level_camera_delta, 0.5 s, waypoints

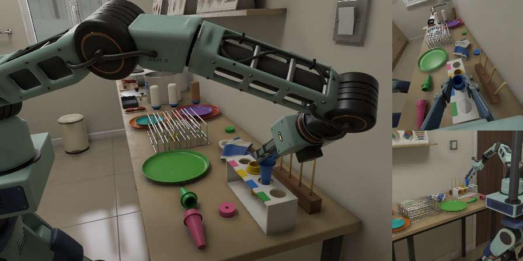R 156 304 599, -21 64 74, 96 -1 28, 31. Base. Camera 466, -2 37 93, 100 5 0

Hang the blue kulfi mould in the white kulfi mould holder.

R500548500499501500469 B500500500
